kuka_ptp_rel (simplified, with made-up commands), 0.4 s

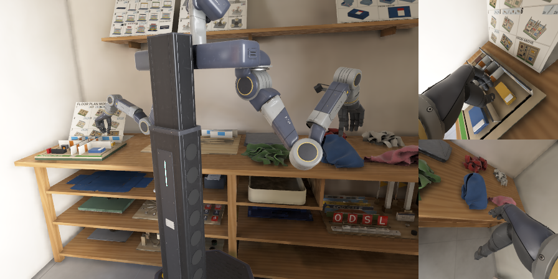R joints 93 47 -43 110 61 -103 -15, 352 -461 223, 0 0 -100, 100 0 0, 96, tips 15 -12 123, 21 106 124, 4 106 125, -13 107 122, -28 104 102. L joints 88 48 8 62 -11 -69 14, 53 824 121, 5 8 -100, 31 -95 -6, 14, tips 15 -32 125, 24 -62 125, 6 -61 126, -10 -40 66, -21 -39 59. Torso joints 555. Base. Camera -749 -699 477, 74 62 -26, 64 -77 -3

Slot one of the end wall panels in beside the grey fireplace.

L: PTP_REL {A1 -6.63, A2 -4.10, A3 -2.13, A4 7.17, A5 5.89, A6 -3.47, A7 -6.98}
